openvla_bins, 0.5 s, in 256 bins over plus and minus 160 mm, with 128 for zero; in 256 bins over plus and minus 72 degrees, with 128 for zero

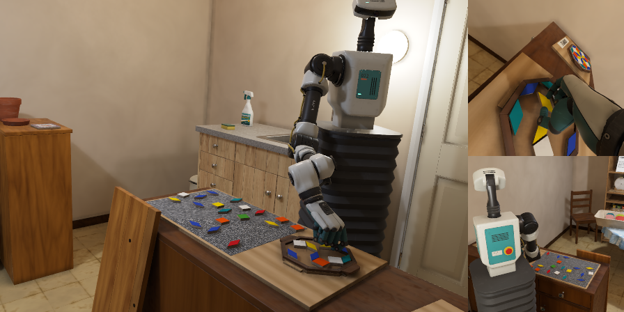R 265 264 1059, -7 98 21, 66 20 -72, 10, tips 18 29 107, 18 64 108, 6 45 63, -10 43 56, -22 42 51. Base. Camera 496, 7 -97 -21

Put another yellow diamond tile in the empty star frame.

126 133 130 129 125 127 0 128 128 128 128 128 128 128 128 128 128 128 128 128 128 128 128 128 128
